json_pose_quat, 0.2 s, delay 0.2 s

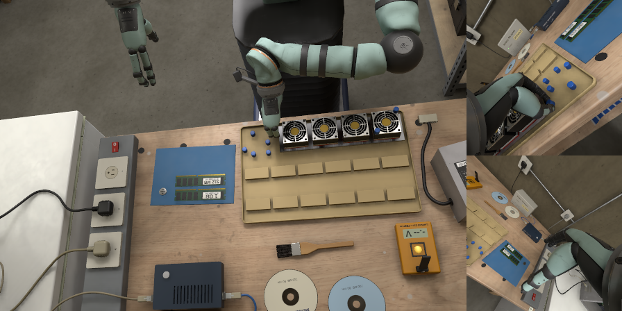R 446 -234 1245, 0 0 -100, 100 0 0, 81, tips 13 -10 103, 18 89 104, 3 90 105. L 445 -41 900, 0 0 -100, -100 -9 0, 1, tips 13 -29 104, 14 -49 105, 5 -37 60. Camera 932 75 1900, -38 -20 -90, -3 98 -20
{"right": {"position": [0.446, -0.234, 1.245], "rotation": [0.002, -0.707, -0.707, 0.001], "gripper": 0.081, "thumb": [0.013, -0.010, 0.103], "index": [0.018, 0.089, 0.104], "middle": [0.003, 0.090, 0.105]}, "left": {"position": [0.445, -0.041, 0.900], "rotation": [0.000, -0.737, 0.676, -0.002], "gripper": 0.001, "thumb": [0.013, -0.029, 0.104], "index": [0.014, -0.049, 0.105], "middle": [0.005, -0.037, 0.060]}}

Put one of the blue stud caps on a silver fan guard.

{"right": {"rotation": [0.001, -0.707, -0.707, 0.001]}, "left": {"position": [0.445, -0.031, 0.944], "gripper": 0.000, "thumb": [0.014, -0.035, 0.102], "index": [0.014, -0.043, 0.103], "middle": [0.005, -0.037, 0.057]}}
